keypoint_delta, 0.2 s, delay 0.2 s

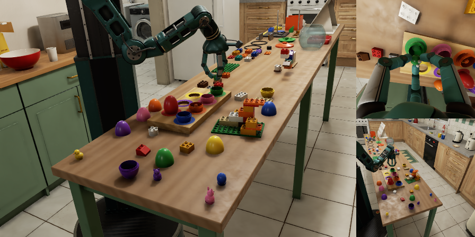R 122 381 1228, 0 100 0, -74 0 -67, 21, tips 0 -18 152, 17 10 152, -15 9 153. Base. Camera 487, -3 41 91, 100 8 0

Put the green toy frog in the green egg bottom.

R500532499488501491511501511t500504499i497497498m504497498 B500500500
